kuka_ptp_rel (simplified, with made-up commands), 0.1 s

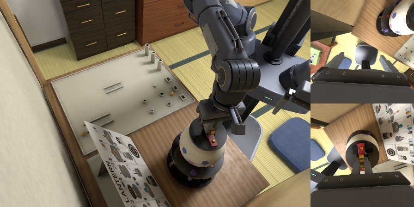R joints 3 54 48 62 -53 90 -5, 574 -79 297, 1 1 -100, 72 -70 0, 11. L joints -27 20 -5 95 -17 73 28, 430 118 339, 0 0 -100, 0 -100 0, 110. Torso joints 524. Base. Camera 954 -69 861, -51 -28 -81, -55 83 7

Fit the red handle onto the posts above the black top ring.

R: PTP_REL {A1 0.16, A2 -0.09, A3 0.06, A4 0.26, A5 0.02, A6 -0.23, A7 0.06}
R: GRIP(0.5)
